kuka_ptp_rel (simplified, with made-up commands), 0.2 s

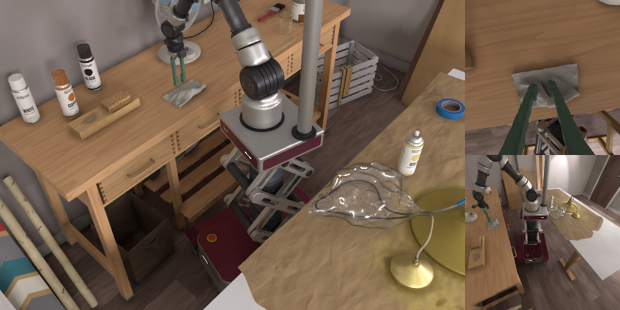R joints 86 37 16 114 -17 31 12, 168 -454 925, 0 -1 -100, -95 -32 0, 22. Torso joints 238. Camera 789 1157 2111, -34 -64 -69, -87 50 -3

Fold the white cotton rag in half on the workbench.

PTP_REL {A1 4.92, A2 0.44, A3 4.89, A4 0.53, A5 -5.56, A6 0.66, A7 -12.41}
